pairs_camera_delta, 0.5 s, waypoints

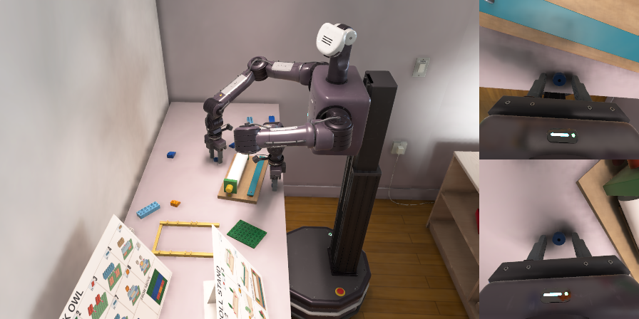R -115 -6 1941, 1 80 60, 68 43 -60, 51. L 156 111 1782, 1 80 60, 4 -60 80, 51. Base. Camera 1177, -1 -80 -60

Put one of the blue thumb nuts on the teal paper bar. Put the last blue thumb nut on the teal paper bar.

R: position x=+0 y=+0 z=+0 rotation rx=+0.2 ry=+0.0 rz=+0.1 grip=-47 | L: position x=+1 y=+0 z=+1 rotation rx=-0.3 ry=-0.2 rz=+0.3 grip=-51 | base forward=+0 left=+0 turn_left=+0.0
